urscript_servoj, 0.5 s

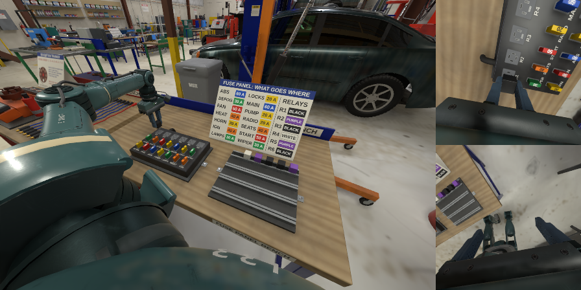R joints 153 34 -120 86 -42 105 -136, 393 -200 440, 0 0 -100, 0 -100 0, 110. L joints 107 86 -111 58 93 -87 -99, 344 696 102, -1 0 -100, -95 -32 1, 27. Torso joints 346. Base. Head 43 40. Camera 91 58 484, 56 52 -64, 68 -73 0
servoj([2.6724, 0.6002, -2.0920, 1.4966, -0.7295, 1.8389, -2.3692]) # right
rq_move(0) # right
servoj([1.8640, 1.5028, -1.9409, 1.0200, 1.6198, -1.5203, -1.7358]) # left
rq_move(193) # left
set_torso([0.346])
set_base([0.000, 0.000, 0.0000])
set_head([0.7510, 0.6976])

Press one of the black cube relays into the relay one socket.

servoj([1.8184, 1.5008, -1.9581, 1.0134, 1.6496, -1.4649, -1.7415]) # left
rq_move(255) # left
set_base([0.000, 0.000, 0.0001])
set_head([0.7485, 0.6966])
